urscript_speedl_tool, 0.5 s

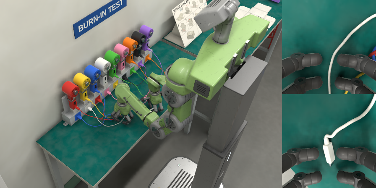R 130 1528 1309, 7 100 2, -41 1 91, 21, tips 19 -20 130, 18 18 130, -18 18 130, -18 -18 130. L -68 1529 1211, -1 100 -3, -91 0 41, 18, tips 18 17 130, 18 -17 130, -18 -17 130, -18 16 130. Base. Camera 1531, 2 73 68, 100 -3 0

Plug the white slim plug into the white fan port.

speedl(in_tool([0.000, 0.001, 0.009, 0.00, 0.00, 0.00]), a=5) # right
rq_move(224) # right
set_thumb([-0.001, 0.008, 0.001]) # right
set_index([0.000, -0.007, -0.001]) # right
set_middle([0.000, -0.006, -0.001]) # right
set_ring([0.000, 0.007, -0.001]) # right
speedl(in_tool([0.000, -0.001, 0.008, 0.00, 0.00, 0.00]), a=5) # left
rq_move(221) # left
set_thumb([0.000, -0.004, 0.003]) # left
set_index([0.000, -0.004, 0.003]) # left
set_middle([0.000, -0.003, 0.003]) # left
set_ring([0.000, 0.004, 0.003]) # left
set_base([0.000, 0.000, 0.000])
